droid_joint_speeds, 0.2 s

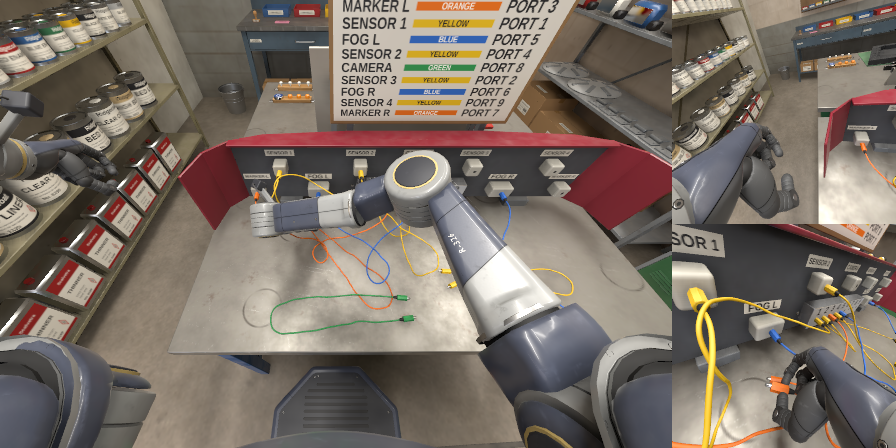R joints -19 85 -115 59 -122 82 -29, 553 102 866, 30 21 -93, 58 -82 0, 2, tips 18 34 106, 20 57 109, 7 44 63, -10 41 57, -22 41 52. L joints 84 74 -52 97 -109 86 -142, 473 447 1104, 19 -33 -93, -87 -50 0, 15, tips 18 -26 106, 17 -69 107, 6 -44 74, -10 -41 66, -22 -40 59. Torso joints 578. Base. Head 0 52. Camera 108 2 1432, 61 0 -79, 0 -100 0

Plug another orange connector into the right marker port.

[0.04, 0.08, 0.03, 0.07, 0.03, 0.05, -0.02, 1.00, 0.000, 0.000, 0.000, 0.000, 0.000, 0.000, 0.000, 0.005, 0.000, -0.005, 0.004, -0.002, 0.000, 0.000, 0.000, 0.00, 0.00, 0.00, 0.00, 0.00, 0.00, 0.00, 0.84, 0.000, 0.000, 0.000, 0.000, 0.000, 0.000, 0.000, 0.000, 0.000, 0.000, 0.000, 0.000, 0.000, 0.000, 0.000, 0.000, 0.000, 0.000, 0.00, 0.00, 0.00]
